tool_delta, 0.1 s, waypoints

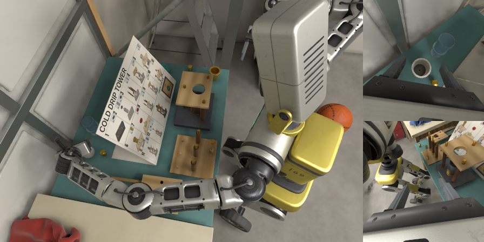R 255 712 628, -30 61 -73, -92 1 39, 76. L -466 859 337, -29 74 60, 90 0 43, 86. Base. Camera 971, -4 89 45, 100 5 0

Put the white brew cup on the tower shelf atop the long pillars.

R500500500500501499500 L497500504500500500500 B499500500
